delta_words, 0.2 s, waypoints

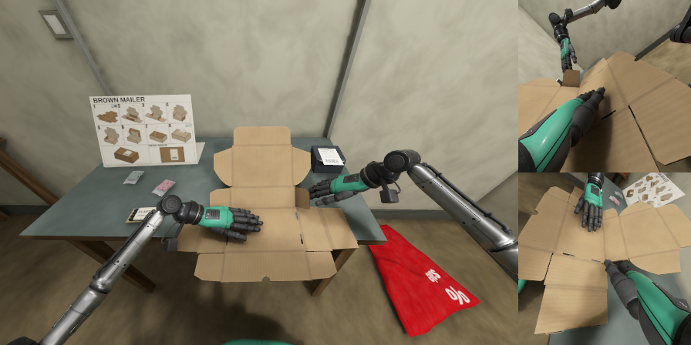R 249 446 336, 13 99 -6, -87 14 47, 30, tips 56 104 74, 26 144 97, 5 153 102, -18 145 98, -40 123 85. L -96 533 291, 22 97 4, -97 23 -10, 30, tips 55 -104 75, 27 -144 97, 4 -154 101, -18 -145 98, -39 -120 89. Base. Camera 1298, 0 66 75, 100 1 0

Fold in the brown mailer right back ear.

R left 21 up 12 near 23 tipnear 1 cw 1 open 1t500500500i502501498m500500501l500500500 L left 4 down 15 near 3 tipnear 1 tipleft 5 close 15i501502500m500523519r501502502l499498497 B500500500
